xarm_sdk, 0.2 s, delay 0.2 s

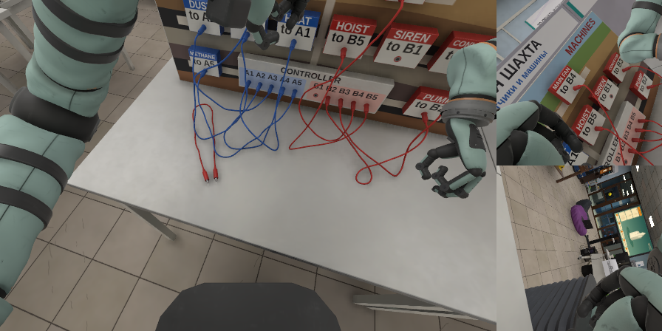R 348 -320 159, -23 41 -88, -97 -9 22, 8, tips 15 25 90, 15 54 91, 6 37 62. L 469 -46 354, 23 -21 -95, -60 74 -31, 6, tips 15 -25 90, 15 -53 92, 6 -36 62. Base. Head 0 46. Camera 178 -2 503, 52 0 -85, 0 -100 0
right.set_servo_cartesian([347.7, -319.6, 159.1, 166.3, 24.7, -90.5])
right.set_gripper_position(80)
right.move_thumb(14.9, 25.0, 90.1)
right.move_index(14.7, 53.6, 91.4)
right.move_middle(5.5, 36.7, 62.1)
left.set_servo_cartesian([468.9, -45.7, 354.2, -161.9, 2.4, -139.9])
left.set_gripper_position(68)
left.move_thumb(14.6, -25.5, 90.2)
left.move_index(14.9, -53.0, 91.7)
left.move_middle(5.7, -36.0, 62.1)
base.move(0.0, 0.0, 0.0)
head.move(0.0, 46.4)

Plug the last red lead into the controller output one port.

right.set_servo_cartesian([335.8, -275.0, 155.7, 171.2, 26.9, -59.2])
right.set_gripper_position(86)
right.move_thumb(14.6, 25.6, 90.3)
right.move_index(15.0, 53.4, 91.5)
right.move_middle(5.5, 36.8, 62.2)
left.set_servo_cartesian([469.0, -45.7, 354.3, -161.9, 2.4, -139.9])
left.set_gripper_position(73)
left.move_thumb(15.2, -25.0, 90.5)
left.move_index(14.9, -52.9, 91.8)
left.move_middle(5.7, -36.0, 62.3)
base.move(0.1, 0.0, 0.0)
